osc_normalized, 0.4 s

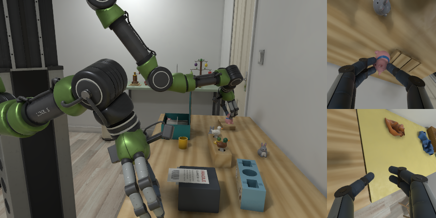R 630 -51 162, 64 -15 -75, 43 -75 51, 32, tips 0 -25 146, 12 24 146, -12 24 147. L 337 790 109, 8 30 -95, -91 41 6, 20, tips 0 18 145, 12 -20 147, -12 -18 146. Base. Camera 871 -294 423, -66 71 -24, 73 68 1

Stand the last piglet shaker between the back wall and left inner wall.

[-0.002, -0.001, 0.001, 0.000, 0.000, 0.000, 0.50, 0.000, 0.000, 0.000, 0.000, 0.000, 0.000, 0.000, 0.000, 0.000, -0.279, -0.011, 0.483, 0.099, -0.041, -0.106, 0.93, 0.000, -0.012, -0.006, 0.000, 0.010, -0.008, 0.000, 0.017, -0.004, 0.000, 0.000, 0.000]
